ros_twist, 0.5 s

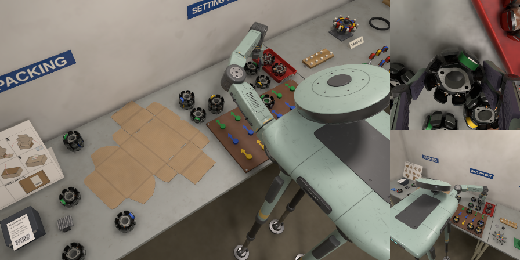R 769 -322 42, 0 0 -100, -56 -83 0, 81. Base. Camera -113 639 1225, 48 -32 -82, -55 -83 0

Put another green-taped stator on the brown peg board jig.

twist: {linear: {x: -0.188, y: -0.075, z: 0.077}, angular: {x: 0.00, y: 0.00, z: 0.95}}
gripper: {position: 0.072}
cmd_vel: {linear: {x: 0.000, y: 0.000}, angular: {z: 0.000}}
